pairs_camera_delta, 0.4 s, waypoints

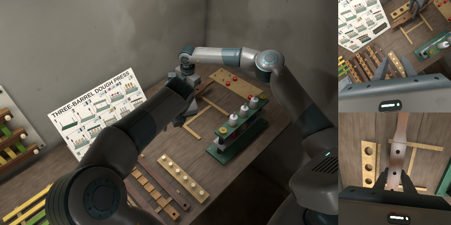R 96 -79 1287, 6 66 75, 66 54 -53, 44. L 11 45 875, -5 35 93, 96 -24 14, 47. Base. Camera 997, -6 -66 -75

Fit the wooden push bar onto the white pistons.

R: position x=+78 y=-34 z=-154 rotation rx=-0.2 ry=+0.0 rz=-0.5 grip=-10 | L: position x=+0 y=+0 z=+0 | base forward=+0 left=+0 turn_left=+0.0
